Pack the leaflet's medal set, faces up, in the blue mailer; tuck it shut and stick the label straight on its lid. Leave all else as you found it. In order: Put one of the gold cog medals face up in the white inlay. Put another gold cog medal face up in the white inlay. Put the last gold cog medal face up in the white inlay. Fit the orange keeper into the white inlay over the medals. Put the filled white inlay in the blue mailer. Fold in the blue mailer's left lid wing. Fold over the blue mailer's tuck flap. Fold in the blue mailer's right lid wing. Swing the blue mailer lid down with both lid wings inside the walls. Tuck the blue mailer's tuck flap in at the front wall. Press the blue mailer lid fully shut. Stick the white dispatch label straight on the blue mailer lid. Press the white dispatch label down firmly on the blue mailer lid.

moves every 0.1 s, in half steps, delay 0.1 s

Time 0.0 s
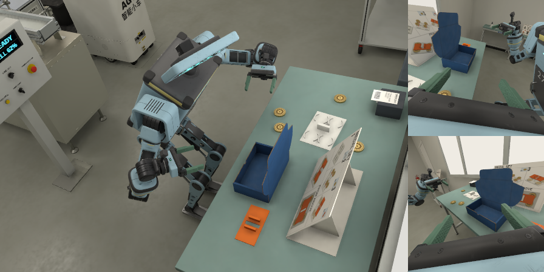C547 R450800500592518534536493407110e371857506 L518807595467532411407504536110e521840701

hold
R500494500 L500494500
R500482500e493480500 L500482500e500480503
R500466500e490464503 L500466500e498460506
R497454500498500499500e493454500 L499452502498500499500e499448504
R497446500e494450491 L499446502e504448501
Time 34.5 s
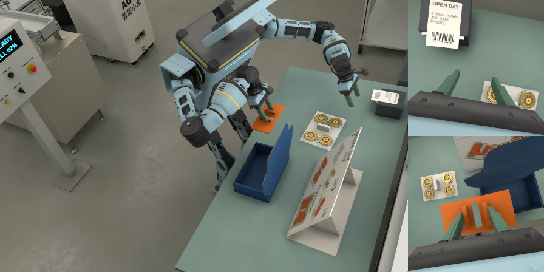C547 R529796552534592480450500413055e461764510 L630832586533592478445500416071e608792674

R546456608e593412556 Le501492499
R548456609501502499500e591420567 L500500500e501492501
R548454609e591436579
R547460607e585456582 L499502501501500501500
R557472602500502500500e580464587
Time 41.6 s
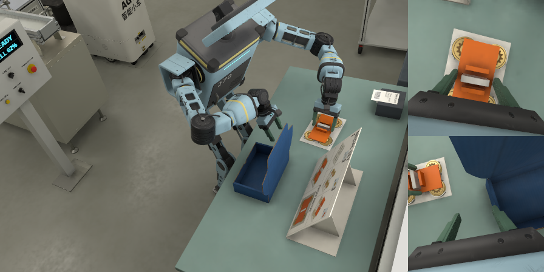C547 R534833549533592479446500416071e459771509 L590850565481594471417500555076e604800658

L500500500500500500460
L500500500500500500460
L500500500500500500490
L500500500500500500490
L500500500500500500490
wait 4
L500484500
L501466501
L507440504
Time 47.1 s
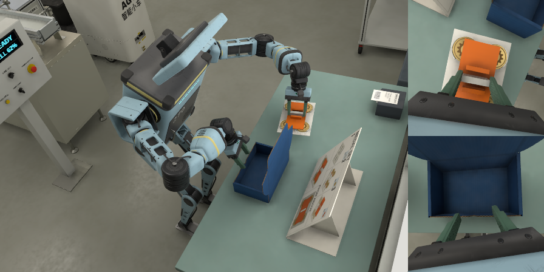C547 R495833516537592489472500404071e434771455 L559832573490594468404500530059e530790659

B498486507
B498489505
B499493503
hold
hold
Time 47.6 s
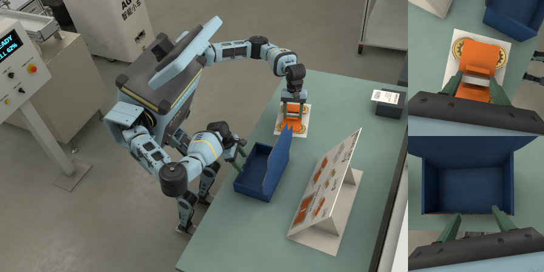C547 R492833513537592490474500403071e433771452 L555831571491594468404500528059e525790657

R498488483500498500497 L483494511
R491474459500496500500 L460492519500502500500
R487460434501494502492 L436490521500506500500
R484448417501492502486 L422488516500508500500
R483444407501492502500 L416490496500508500500
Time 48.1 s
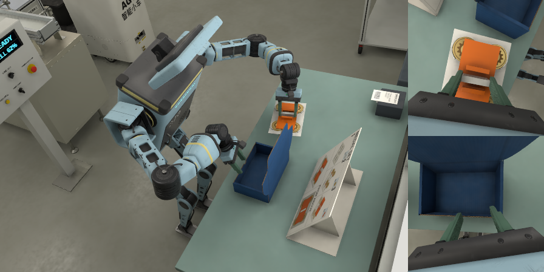C547 R491827502537593491477499403055e420767445 L545831575490594468405500530059e522789664

R483442402501492502492e410472469 L417488473498508501500
R484442399501492502500 L427488446498508501500
R485440401501492502493 L443486429500508500500
R485440401501490502500 L457484417500508500500
R484440399499490503494 L464484413498508501500
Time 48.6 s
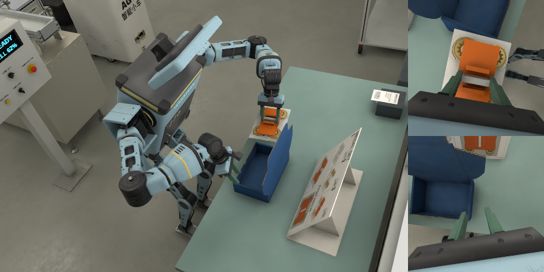C547 R487811475536593495486500401039e397762439 L526830563488594469407500537059e526792653

R482444405499492503500 L466486414498508501500e518502412
R483450416501492502497 L469486414498506501500e514498413
R488462436 L468484413497506499500e509496408
R492474456498496501500 L468486413499506498500e503496409
R497486479 L469484414500506500500e498494410
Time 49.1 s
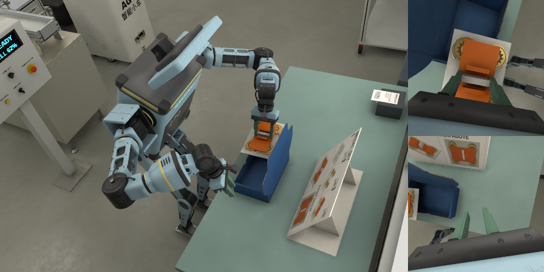C547 R483798453534594498493501400030e389760438 L516828538485594469410500543059e529793628

L467484415498506501500e494492410
L469486419498506501500e489492417
L472486424e485488424
R498500501 L478486444499504498500e487490443
L484490463e490492462
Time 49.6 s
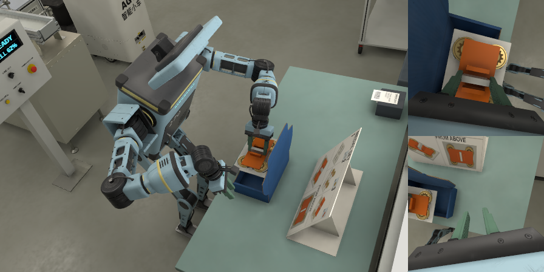C547 R483797451534594497493500400030e389760438 L508826516484594470412500547059e525791606

L493492483e495494482
L500492496498500501500e500496496
L501492502e501498502
Le501498502
hold
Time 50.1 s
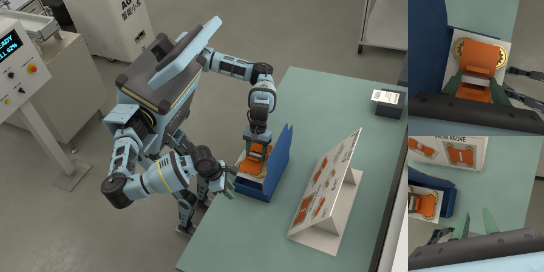C547 R483797451534594497493500400030e389760438 L507826512483594470412500548059e524791603

hold
hold
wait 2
L513506491
L525522479500500500500
R497500499 L523536480
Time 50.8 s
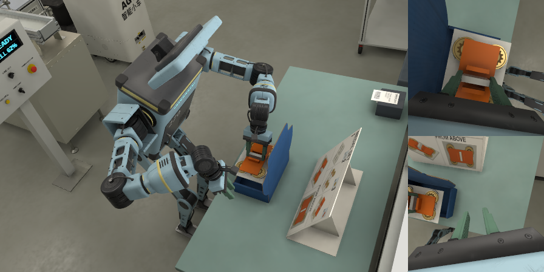C547 R483797451534594497493500400030e389760438 L509828510483594470412500548059e523792602

L516540487
L507542496
L501542502
L499542503
L501540502
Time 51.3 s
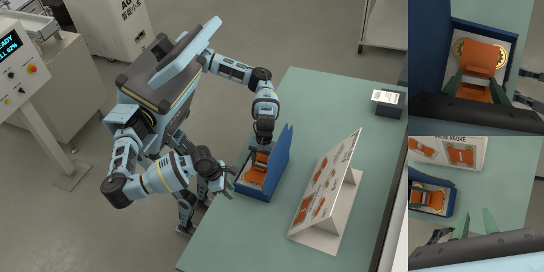C547 R483797451534594497493500400030e388760438 L512841508484594470412500548059e521798601

R500500500 L499534503
L498524501
L500508500
hold
hold
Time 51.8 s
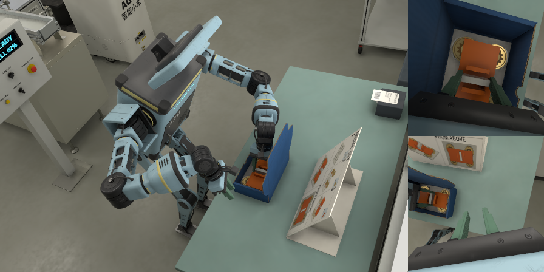C547 R483797451534594497493500400030e388760438 L512850508484594470412500548059e520801601

L499494503
L498500501500500500512
hold
L499504503
hold
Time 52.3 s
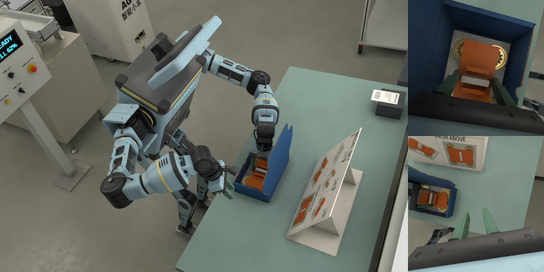C547 R482797451534594497493500400030e388760438 L511849508484594469412500548071e520801601

hold
hold
hold
R515488515500500500497 L500478500
R534476534500500500493 L498450501
R556462552e564468513 L500420504e507482501
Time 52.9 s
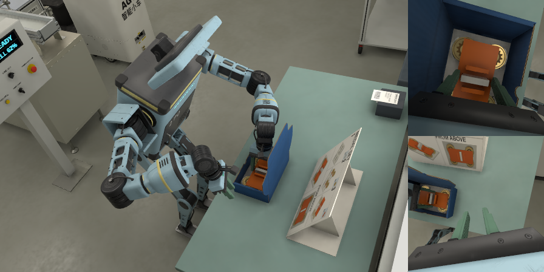C547 R485795453534594498494500400023e393759439 L511846508484594470412500548071e521799601

R571452563500500500494e582460521 L505404513500500500492e519452506
R578450571e592458530 L521404534498500501500
R584454577500500500495 L541412558496500502485
R587462580 L551430577496500505500
R588468582499500498496 L559436582496500505491
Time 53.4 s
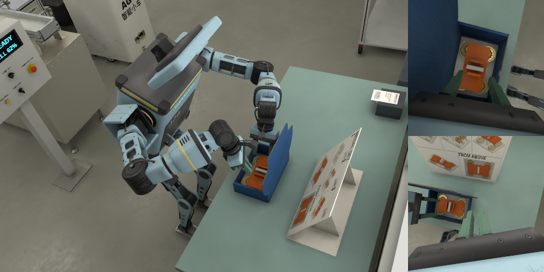C547 R505783472534594498493500400012e419748448 L517822517483593468412501548055e528788613

R588478582 L559442582496502505500
R588486582502500499494 L559440582495502503492
R585494576 L560442581495500503500
R581500572499500498500 L566446575495500503497
R563502557 L579462544
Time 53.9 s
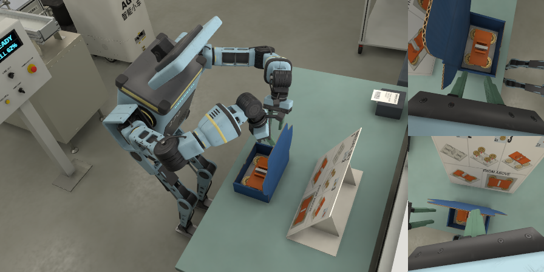C547 R529779494533594498493501400000e443745466 L534806540480591463412500548035e531782632

R540502535 L584480508499500503500
R518502513 L569496485
R505500502 L548506478
L522504486
L507502496
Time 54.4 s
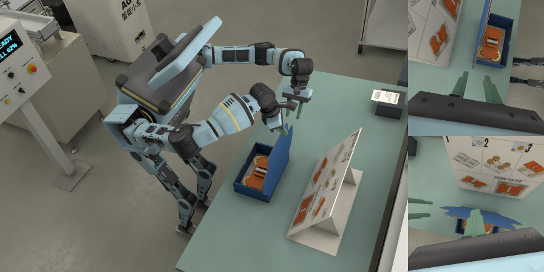C547 R537780501534594498493500400000e448745472 L552802541478590462412499548035e531779626

hold
hold
hold
hold
R500500500 L499500498
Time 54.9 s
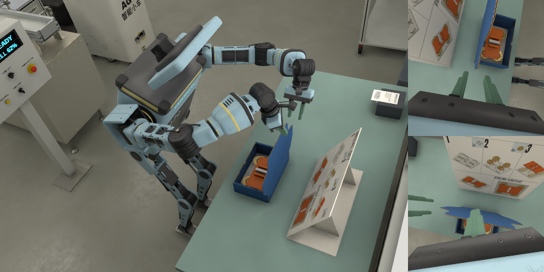C547 R537779501534594498493500400000e448745472 L552802541479590462412500548035e531779626

R502500499
hold
L502500499
hold
hold
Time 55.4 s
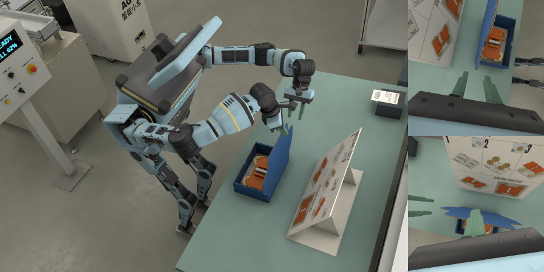C547 R537779501534594498493500400000e448745472 L552802540479590462412500548035e531779626

R497514506 L495514496
R495528512500498500500e495508491 L492532490499498498500
R495540512e497512490 L490544485
R494544510500498500500e496514489 L489546481498498501500
R494542506500498500500 L488550479
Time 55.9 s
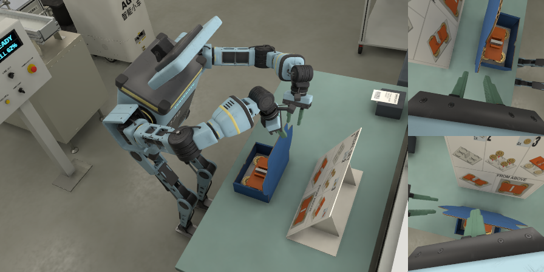C547 R536788504534594498495500400000e448747470 L550811537479590461412500547035e530784625

R496528502 L490546478
R498516501 L490542482
L492530486499500498465
L496516493
hold
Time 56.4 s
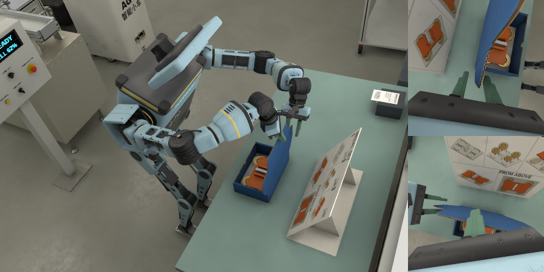C547 R535791504534594498495500400000e448749469 L548820533480590461412501547020e529788623

hold
hold
hold
R496500502
R484500509
R470500516
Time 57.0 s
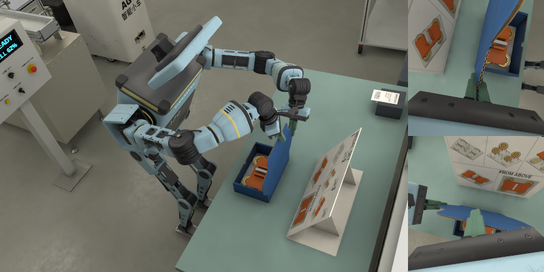C547 R535791504534594498495500400000e447749468 L548821533479590461412501547002e529788624

R461504521
R458510523 L502500499501498502500
R461522524
R466534521
R474546514
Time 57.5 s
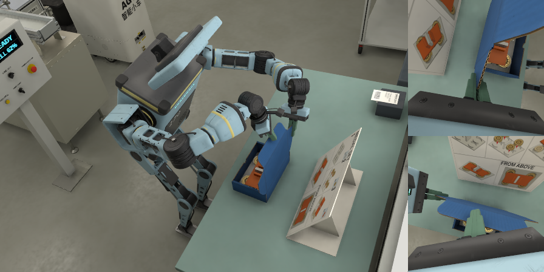C547 R525794509536593498495499400000e443749464 L548821533481590460413503548003e529789624

R486552508
R496552502
R502544499
R502530499
R498512501
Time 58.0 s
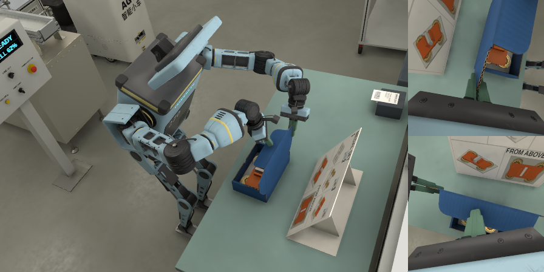C547 R523804510535593498495500400000e443754462 L548821533480590460412502548002e529789624

R493490499501498502500
R486466492501494502500
R479442466502482499500
R474430439504468495510
R472448420505454493500e428504444
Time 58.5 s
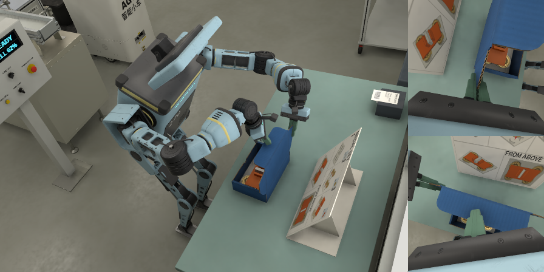C547 R520795505536593503505501400000e435751456 L548821533480590461412501547002e529788623

R473474410506442490515
R475492404507436487500
R475504404505436488510e447560461
R473512405505436488500e462560473
R473522405505436488504
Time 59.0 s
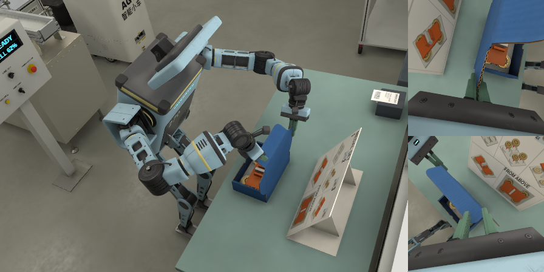C547 R512790480536588530558503419030e418763444 L548821533480590461412501547002e529788623

R473538410506442490500
R476554422504454491500
R483552443502468495500
R489538463501478497500
R495520482499488498500
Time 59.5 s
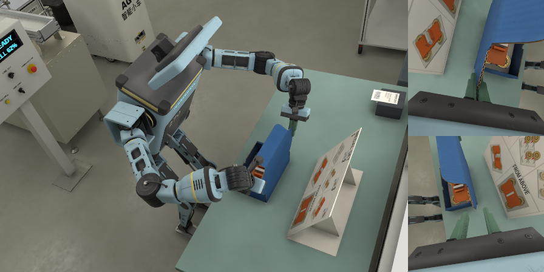C547 R506801459526584548587501451034e417772443 L548821533480590461412501547002e529788623

hold
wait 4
R501500502
hold
hold
R500510516500502500500
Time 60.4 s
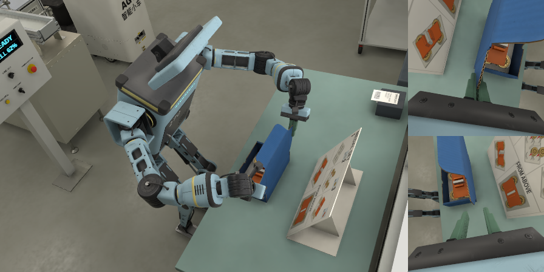C547 R506803458525584548589500454034e417772443 L548821533480590461412501547002e529788623

R500524530500506500500
R504536532
R510544531500502500500
R515548531
R514548529
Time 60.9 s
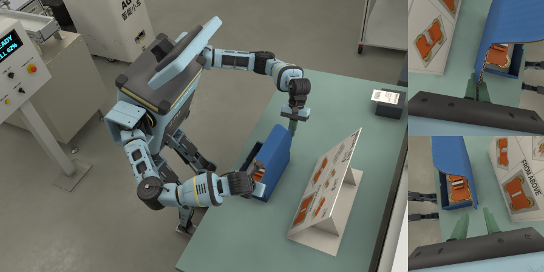C547 R507812465526584548587500451034e416777443 L548821533480590461412501547002e529788623

R513540523
R510530518
R506516511
R502504504500500500466
hold
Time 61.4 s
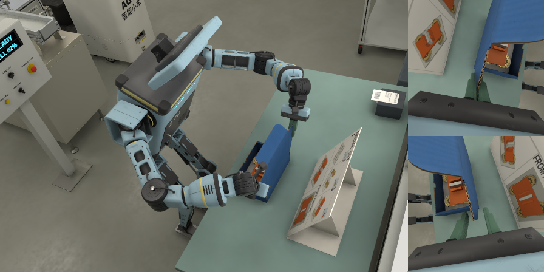C547 R510820470527584548587500451033e417780444 L548821533480590461412501547002e529788623

hold
R500500500
R500500500499502498500 L499500503500498500500
R496500502500514500500 L500500500500490500500
R492500507500528500500 L497498499500478500500
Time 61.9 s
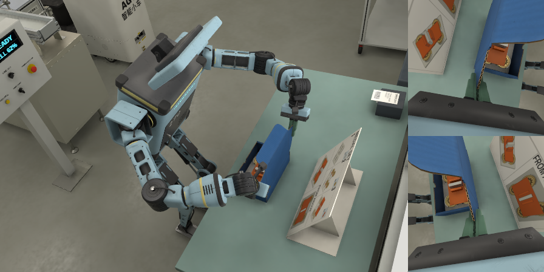C547 R510820470528584547586500449002e416780443 L548821533480590460411501546002e529789624

R488500511500544500500e452488483 L493498499500464500500
R484500516500558500500 L487498501500452500500
R484500520500564500500 L483498502502446499500
R486500521500564500500 L482498501502446499500
R490500524500562500500 L483498498502448499500
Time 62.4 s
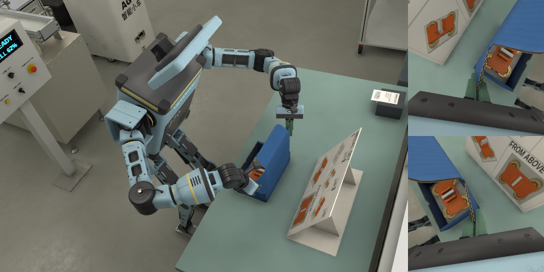C547 R506820474547584527551500414002e404777439 L545821533497589455400501509002e529790631

R493500524501562502500 L482498496503448501500
R494500526501562502500 L482498496503448501500
R498500529501564502500 L483498494502446499500
R500502530501568502500 L482498492502444499500
R506502531501572502500 L481498490502442499500
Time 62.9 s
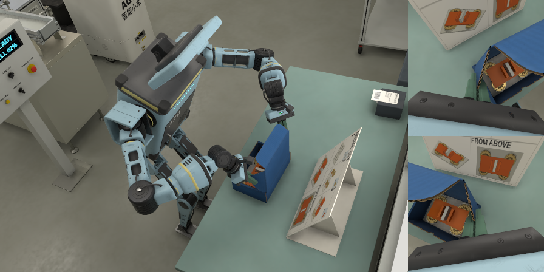C547 R505820480555584494490500401002e411777441 L540821532518589459409500460002e529791629

R510502531501574502500 L482498487502440499500
R513502527501572502500 L485498485503442501500
R513502525501564502500 L487498484503448501500
R513502520500550500500 L489498488502460499500
R509500516500534500510 L492498490502472499500
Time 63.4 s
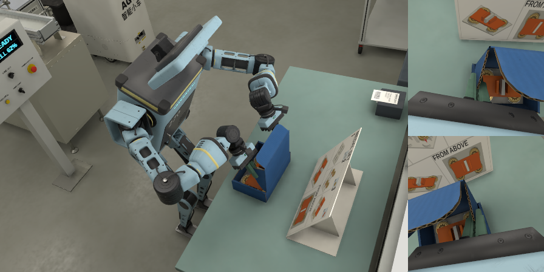C547 R507820485539584462430500429002e433778452 L536821529536590474441500419002e528791616

R497492511500504500500 L494498494502484499500
R486482503501478502510
R470464487515480503500
R461450474533496507504
R458440461547514511500
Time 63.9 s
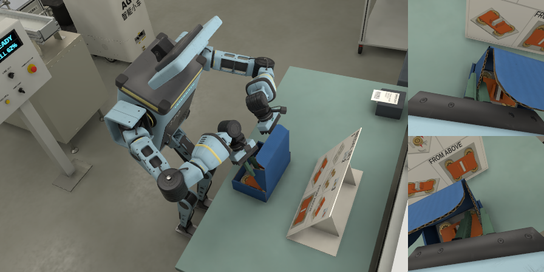C547 R503814485538587469430504429025e425776447 L535821528538590478450500413002e527791614

R465440453553526514515
R504450452555522513500
R547464453554510511510
R566476462550504509500 L500498500
R564486472544504505519
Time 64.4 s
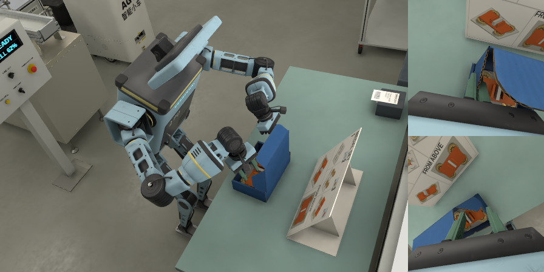C547 R505801473524596511419527448049e423774446 L535821528538590478450500413002e527791614

R551498488532502505500
R534510509520500503526
R521522525512502500500
R514530533510502501513
R507532537507500501500
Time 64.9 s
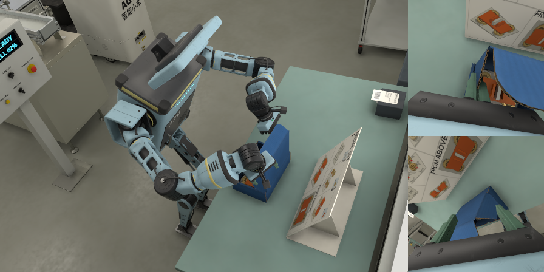C547 R516803474521592534417535457095e431778450 L535821528538590478450500414002e527791614

R501532538504500500500
R496524539e497510499
R495514541
R501504543
R507504542501500502500
